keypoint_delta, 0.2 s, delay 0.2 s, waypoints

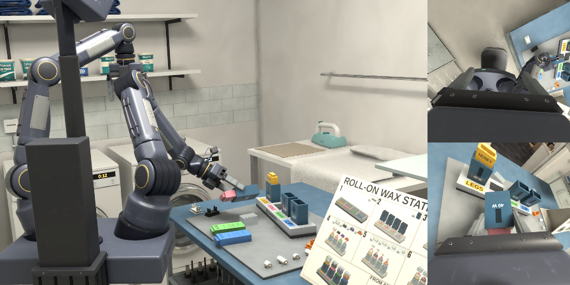R 61 505 1620, 83 55 -9, 31 -58 -76, 60. L -310 164 1691, 0 100 0, 100 0 -6, 110. Base. Camera 622, -1 20 98, 100 4 0

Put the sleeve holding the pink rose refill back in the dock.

R509448485467518528497530552 L500500500499500499499500499 B500500500
